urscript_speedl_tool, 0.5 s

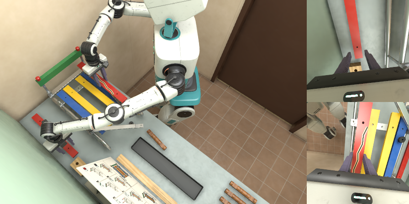R -275 1066 702, 7 100 -6, -65 0 -76, 39. L -449 1190 355, 0 100 0, 65 0 76, 54. Base. Camera 1255, 1 88 47, 100 -2 0

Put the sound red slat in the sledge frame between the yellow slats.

speedl(in_tool([0.040, 0.027, 0.003, 0.01, 0.00, -0.11]), a=5) # right
rq_move(216) # right
speedl(in_tool([-0.078, -0.016, 0.000, 0.01, 0.00, -0.11]), a=5) # left
rq_move(147) # left
set_base([0.000, 0.000, -0.142])
